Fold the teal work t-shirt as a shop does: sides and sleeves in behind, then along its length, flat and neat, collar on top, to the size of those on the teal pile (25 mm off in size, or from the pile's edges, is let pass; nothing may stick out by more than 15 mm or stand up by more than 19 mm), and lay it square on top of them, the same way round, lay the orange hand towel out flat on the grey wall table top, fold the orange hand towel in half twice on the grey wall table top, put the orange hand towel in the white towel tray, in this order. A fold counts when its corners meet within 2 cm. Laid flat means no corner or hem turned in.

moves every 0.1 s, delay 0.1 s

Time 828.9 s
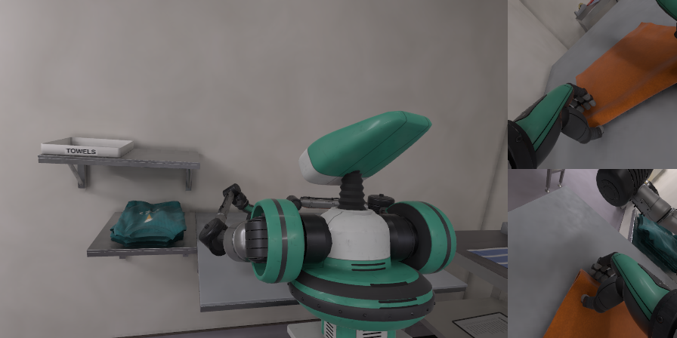C511 R525630494511599502403511478044t515517624i521576626m504576626r487577622l472579609e627578502 L513631547511599503403511477044t515482624i521424625m504424625r487423622l473421609e479602463

R500501500 L500501500
L501501500
R500502500 L501501500
hold
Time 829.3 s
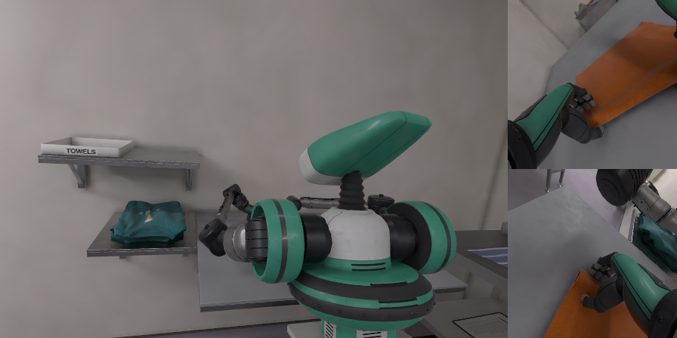C511 R525631495511599502403511478044t515517624i521576626m504576626r487577622l472579609e627578502 L514631546511599503403511477044t515482624i521424625m504424625r487423622l473421609e479602463

L500501500
L500502500
hold
Ri500501500
hold
Rm500501500 Li500499500
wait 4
Rt500502500i500499500m500498500r500498500l500498500 Lt500499500i500502500m500502500r500502500l500502500
Rt500505500i500498500m500499500r500494500l500494500 L499500500t500496500m500501500r500506500l500506500
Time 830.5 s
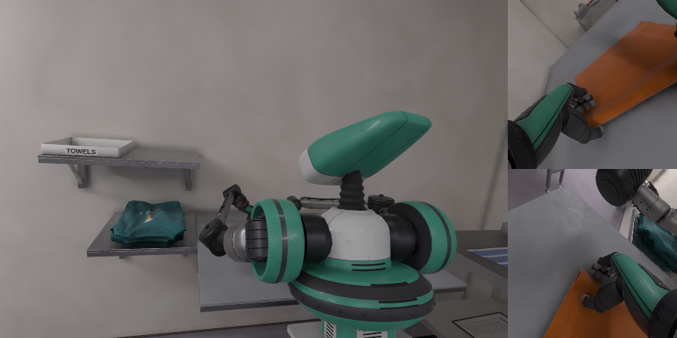C511 R525631494510599502403511478044t515517624i521576625m504576625r487577622l472579609e627579502 L514632547511599503403511477044t515482624i521424625m504424625r487423622l473421609e479602463

R499500499t500511498i500494499m500497499 L498500499t501490499i500505500m500503500
R498500499t501519496i500490498m500495499r500495500l500495500 L497500499t501482497i500508499m500505499l500504500
R497500499t502526493i499486497m500492498r500497500l500497500 L497500499t502476493i500513497m500508498r500503500l500503500
R497500500i499488498m500492499r500497500l500497500 Lt502480494i500513497m500508498r500504500l500504500
